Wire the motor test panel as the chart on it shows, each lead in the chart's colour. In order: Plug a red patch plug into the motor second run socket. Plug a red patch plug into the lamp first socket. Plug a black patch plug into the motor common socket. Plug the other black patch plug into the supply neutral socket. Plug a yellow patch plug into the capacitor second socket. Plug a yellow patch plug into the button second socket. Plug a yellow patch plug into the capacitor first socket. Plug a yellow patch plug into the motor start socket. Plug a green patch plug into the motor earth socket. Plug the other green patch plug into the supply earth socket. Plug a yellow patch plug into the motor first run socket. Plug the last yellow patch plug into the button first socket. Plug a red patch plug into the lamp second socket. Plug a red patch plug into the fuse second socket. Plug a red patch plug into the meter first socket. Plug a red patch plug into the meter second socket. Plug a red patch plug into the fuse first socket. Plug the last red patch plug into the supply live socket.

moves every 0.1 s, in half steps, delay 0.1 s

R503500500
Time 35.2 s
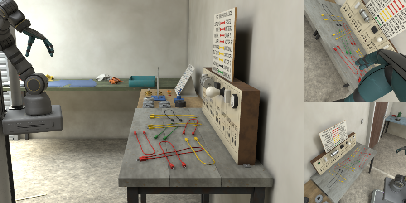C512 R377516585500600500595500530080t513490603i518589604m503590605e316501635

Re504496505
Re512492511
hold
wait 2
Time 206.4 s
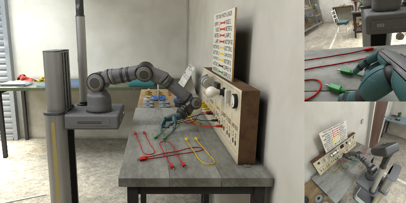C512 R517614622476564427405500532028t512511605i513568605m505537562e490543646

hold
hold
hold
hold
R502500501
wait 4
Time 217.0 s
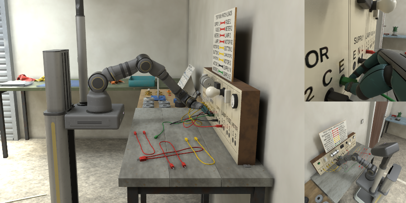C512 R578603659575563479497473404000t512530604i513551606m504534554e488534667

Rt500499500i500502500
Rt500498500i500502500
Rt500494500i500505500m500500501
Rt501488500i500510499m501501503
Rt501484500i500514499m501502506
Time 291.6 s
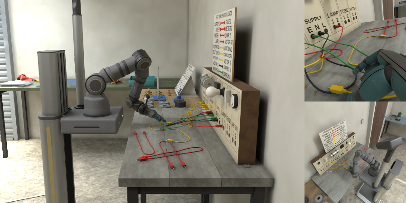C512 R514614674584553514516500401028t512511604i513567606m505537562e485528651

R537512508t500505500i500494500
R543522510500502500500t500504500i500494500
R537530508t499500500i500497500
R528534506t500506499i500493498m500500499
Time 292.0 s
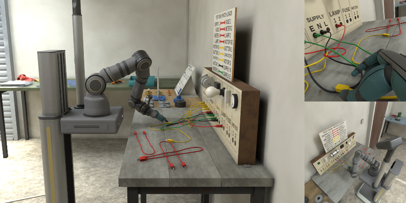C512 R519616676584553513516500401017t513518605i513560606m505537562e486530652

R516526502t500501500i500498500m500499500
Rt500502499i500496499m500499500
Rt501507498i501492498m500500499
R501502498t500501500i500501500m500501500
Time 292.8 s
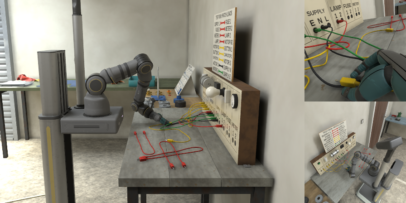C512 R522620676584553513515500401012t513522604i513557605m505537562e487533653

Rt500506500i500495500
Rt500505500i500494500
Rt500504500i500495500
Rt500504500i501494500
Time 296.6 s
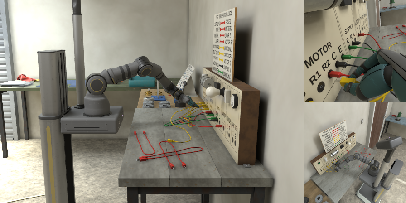C512 R568600687583556492491500400000t513530604i514548605m505534554e487541661

R538532499
R521520498
hold
hold
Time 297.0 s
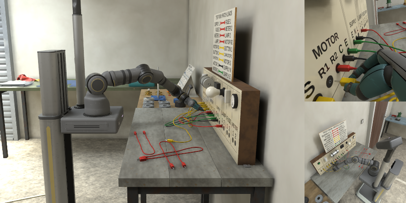C512 R572604687583555490488500401000t513530604i514548605m505534554e487548664

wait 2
R500500497
hold
R505500496
R510498497500498503500
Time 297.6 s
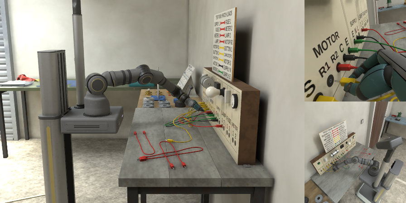C512 R573604687583555491489500401000t513530604i514548605m505534554e487549665

R514498498
R514498498
R514498498
R516498499
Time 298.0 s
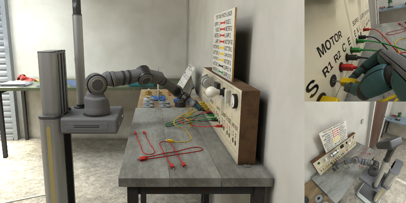C512 R575604687582556491490500401000t513530604i514548605m505534554e487550665

R518500499
R522500501
R523500502
R525500504
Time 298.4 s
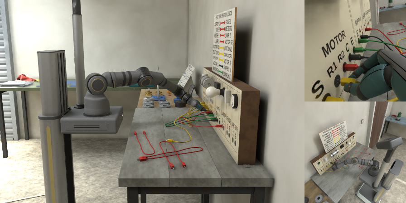C512 R577604687582556491489500401000t512530604i514548605m505534554e487553667

R523498502
R525498504
hold
hold
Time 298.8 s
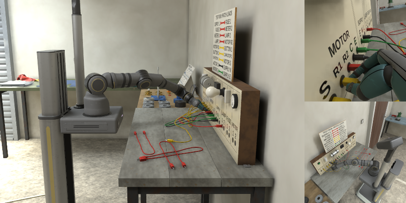C512 R579604688582556491489500401000t510532603i513550606m505534554e486557670

hold
hold
hold
R504502498
R498500496
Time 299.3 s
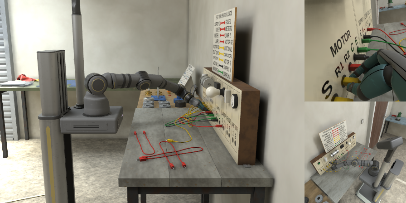C512 R579604688582556491489500401000t509533603i513550606m505534554e486557670

hold
hold
R501500496
hold
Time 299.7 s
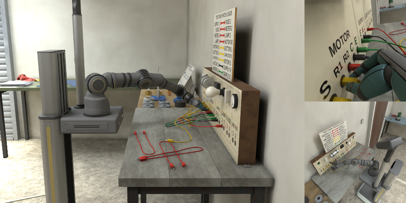C512 R579604687582556491489500401000t510532603i513550606m505534554e486555668

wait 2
Rt505521491i504476489
Rt501507497i501491497
Rt500499500i500501500
Rt500499500i500501500
R501500498t501499500i500502500
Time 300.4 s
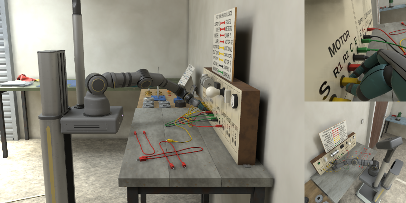C512 R579604687582556491490500401000t510531603i513551606m505534554e487555668

Rt501498500i500502500
Rt501495500i500505499m500500501
Rt501487501i499510500m500501503
Rt501484501i499514500m500502506
Rt502484501m501502506
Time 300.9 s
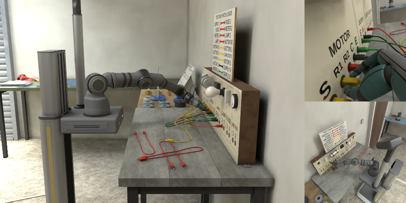C512 R579604687582556491489500401008t511525603i513557605m505534555e487555668

Rt501485500
Rt501484500i500508499m500501503
Rt499485500i500508500
Rt498485500i500509500
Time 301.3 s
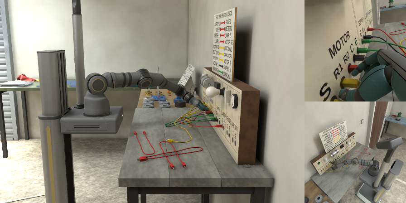C512 R579603687582556491490500401019t515517604i513562605m505536561e487555668

Rt496485500i499510500
Rt495485499i499510499
Rt494485499i499510499
Rt494485499
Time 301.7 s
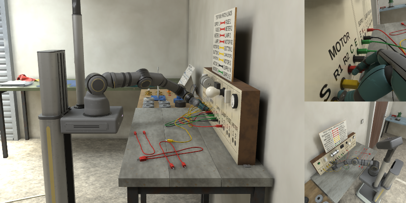C512 R579603687583556491489500401024t516514604i513564605m505536562e487554668

R496504502t493484500i499511500
R479494502t492484499i498512500
R456482499
R423468492499492502500t491484499i498512500e506398439
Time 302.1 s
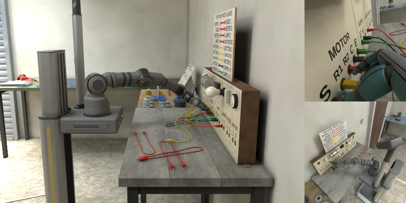C512 R578602687583556491489500401027t516512604i513566605m505536562e487551666

R400458483500480500500t491485499e499370414
R398456473500458500500i499507500
R409464464498438499500t502504500i501495500
R424476461498424499500t505511501i501492500
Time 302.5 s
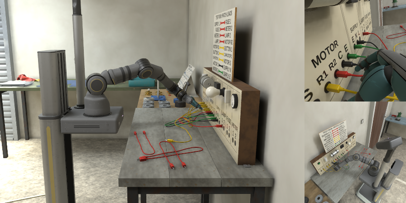C512 R566597686583555501501500400046t507498604i511577605m505536562e486532653

R434486461500416500500t505511501i501492500
R440492463500414500500t503507500
R446496465500412503500
R451498466499412502500e437436408
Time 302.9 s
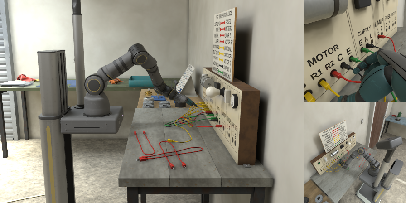C512 R556594681576554535542500409030t512510605i513568605m505536562e478515638

R455500466499410502500
R458500469499410502500
R462502471502410501500
R463502472500410503500
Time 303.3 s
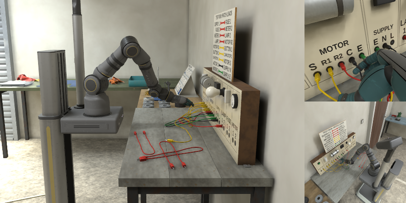C512 R549594678553554565578499437028t513511604i513568605m505536562e470510624

R466504472502412501500
R470502473500422500500
R476500475501434498500
R483498480501444498500
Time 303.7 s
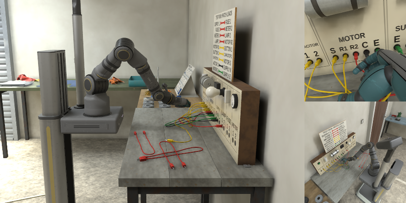C512 R542595676519554582597502476029t513511604i513567605m505536562e465518603

R490496480500452497500
R494494478500454497500e448738373
R496492475501454496500
R492492474501452496500
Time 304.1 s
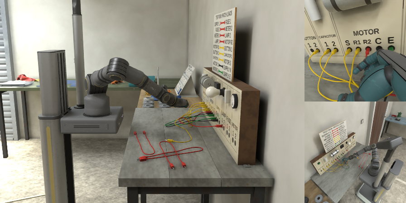C512 R539595674497555584600501502029t513511604i513567605m505536562e458547583

R484496478501442498500
R474498481503430500500
R467500480503418502500e541578536
R463500480504412501500e556542542
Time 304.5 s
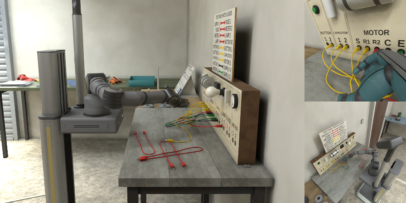C512 R537594670474555580595501531029t513511604i513567605m505536562e458570584

R458498479504408501500e568518549
R457498478503408500500
R451500476503410500500
R443502472502412501500
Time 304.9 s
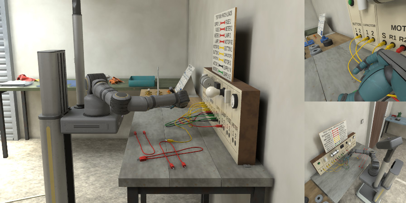C512 R531594667445554564576500565029t513511604i513567605m505536562e465572589

R438506469502428501500
R435512466502452501500
R449514472500474500500
R466510479
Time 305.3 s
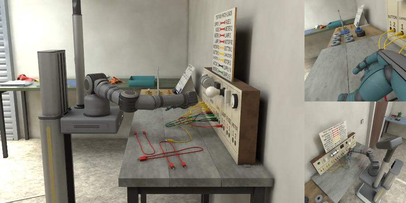C512 R520596661424553537544499590029t513511604i513567605m505536562e471571594

hold
hold
hold
R500500500
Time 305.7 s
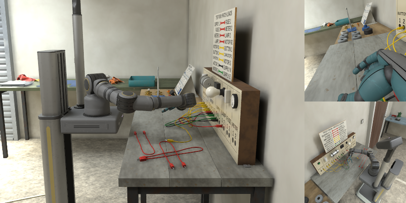C512 R517597659423553535541499591029t513511604i513567605m505536562e470571593

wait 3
R500500503
hold
hold
R500500500
hold
hold
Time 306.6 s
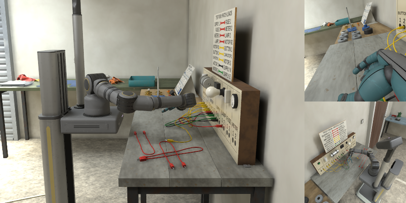C512 R517597659423553535541500591029t513511604i513567605m505536562e470571593

B500499500
B500491500
B500479500
B500464500
B501451500
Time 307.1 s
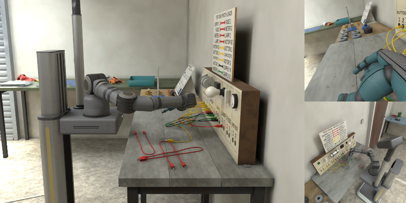C512 R517597653423553535541500591029t513511604i513567605m505536562e470571585

B501441500
B501435500
B500432500
B500432500
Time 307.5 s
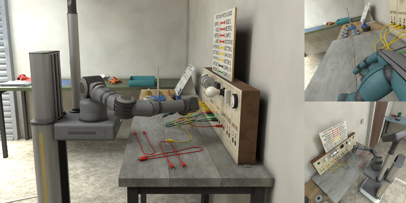C512 R517597627423553535541500591029t513511604i513567605m505536562e470571561

B500436500
B501442500
B501452500
B501463500
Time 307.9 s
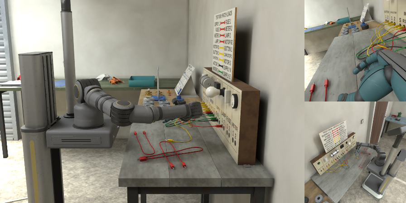C512 R517597603423553535541499591029t513511604i513567605m505536562e470571537

B500477500
hold
hold
hold
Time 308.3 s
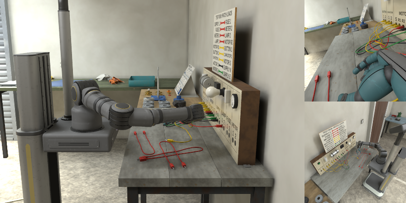C512 R517597598423553535541500591029t513511604i513567605m505536562e470571531

hold
hold
R516502499
R533508502
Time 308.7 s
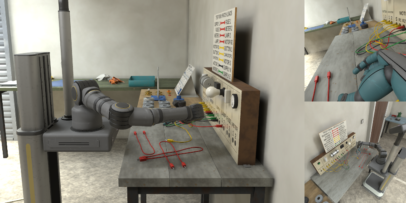C512 R517597598423553535541500591029t513511604i513567605m505536562e470571531

R559520504
R575538504
R571562506
R552580507
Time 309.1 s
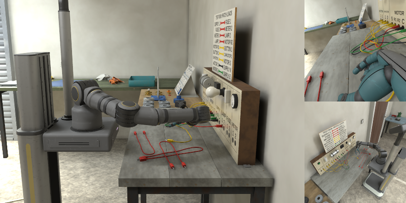C512 R526601598423553535541499591029t513511604i513567605m505536562e478571540

R530582507
R511574506
R503550502
hold
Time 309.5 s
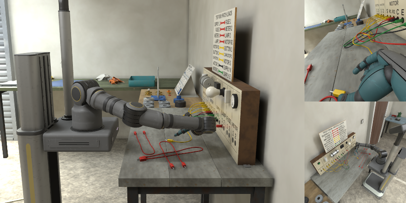C512 R530612599423553535541500591029t513511604i513567605m505536562e481574546

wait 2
R500500500
hold
R499500502t500502500i500497500
R492500504500502500500t500508500i500492500e495492486
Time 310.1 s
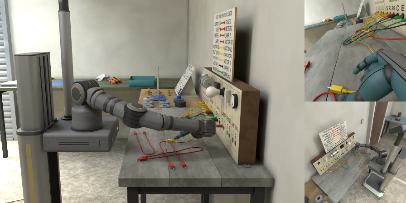C512 R530614599423553535541500591028t513511604i513567605m505536562e481575547

R483502510t500511500i500489500e490490477
R473508512t500503500i500497500e487490470
R468514516t501512498i502488498m500500499
R468520516t500502500i500496500m500500501
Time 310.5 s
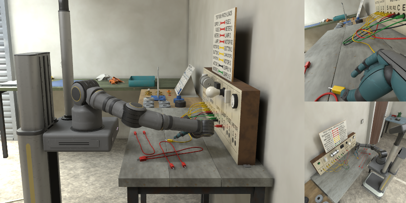C512 R527615601423553535541500591016t513519604i513559605m505536562e479574543

R471526516t500502500m500500501
R478530513t500504499i500496499m500501500e494500491
R484530508t501517495i502483494m500500498
R492522504t500501500i500498500m500501500
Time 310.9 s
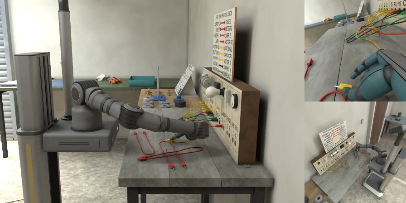C512 R524618603423553535542500591009t513523604i513554605m505536562e478575541

Rt499495502i499508502m500500501
R497510500t498493503i498511503
Rt499496501i499506501
Ri500501500
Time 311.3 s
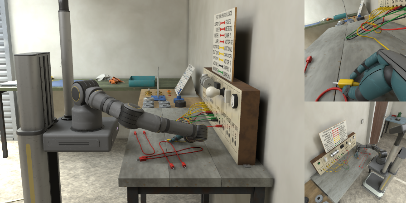C512 R523621604423553536542500591009t513524605i513556606m505537563e478574541

hold
hold
Rt498498500
Rt499501500i500498500
Rt499504500i500495500
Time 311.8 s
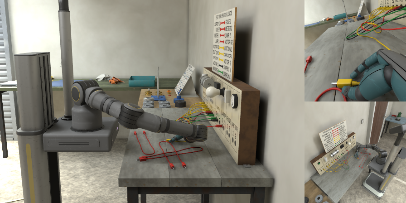C512 R522621604423553535542500591009t514524604i513555605m505537563e478574541

hold
Rt499504500i500495500
Rt499504500i500495500
Ri501495500
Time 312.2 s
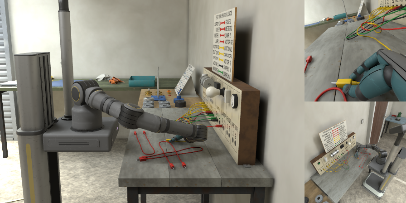C512 R522621603423553535542500591003t513527605i513550606m505537563e478575541

Rt500505498i501494498
Rt501516494i503484493m500500497
Rt502521491i504480490
Rt501513495i502488495
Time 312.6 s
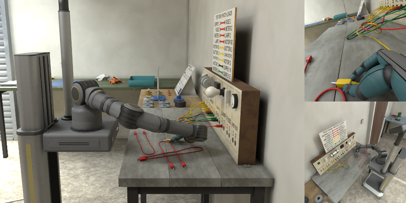C512 R522621603423553535542500591001t513529604i513547605m505537560e478575541

Ri502489496m500500497
Rt501512496
Rm500500497
hold
Ri502488495m500500497
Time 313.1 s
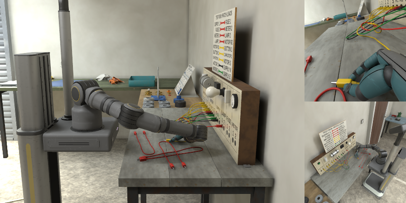C512 R522621603423553535542500591001t513529604i514548605m505537557e478575541

hold
hold
Rm499497499
hold
hold
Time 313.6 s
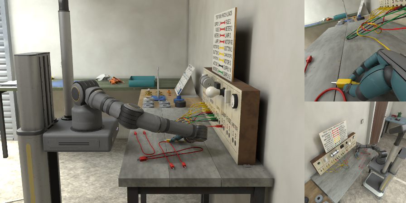C512 R522621603423553535542500591001t513528604i514548605m505535555e478575541

Rm500499499
hold
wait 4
R500476500
R500452503500502500500
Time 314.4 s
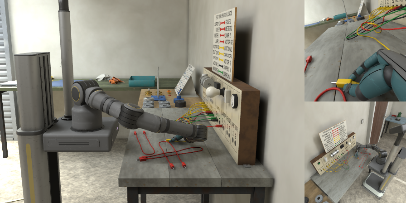C512 R522621604423553535542500591000t513528604i514548605m505534554e478574541

R504434521500512500500
R507430540500524500500
R512440557500538500500
R517452568500546500500
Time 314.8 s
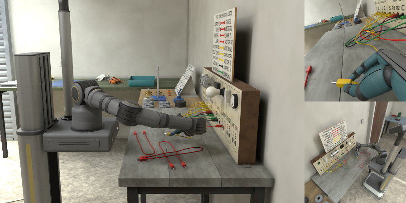C512 R524611608427553542549500587000t513528604i514548605m505534554e476570537

R521462568502552501500
R524468568502554501500
R526472562502556501500
R525474556500556500500e478480476
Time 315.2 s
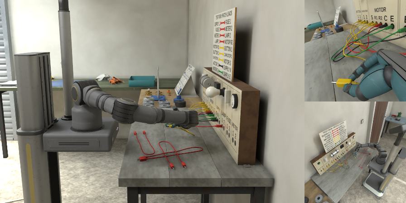C512 R527606619440553560571500571000t513528604i514548605m505534554e472566532

R527474550500556500500e481474478
R526474545501554498500e486462482
R526476539503554500500e492450487
R525478534503554500500e498438493
